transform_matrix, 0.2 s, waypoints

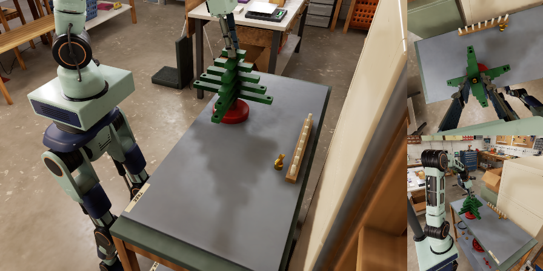R 427 299 277, 28 1 -96, 2 -100 0, 29. Base. Camera 750 -615 707, -33 69 -64, 91 42 -1
matrix: 0.960 0.022 0.280 0.427 0.021 -1.000 0.007 0.299 0.280 -0.001 -0.960 0.277; gripper: 0.029
base: 0.000 0.000 0.000

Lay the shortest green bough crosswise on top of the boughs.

matrix: 0.960 0.023 0.280 0.427 0.022 -1.000 0.006 0.298 0.280 0.000 -0.960 0.268; gripper: 0.041
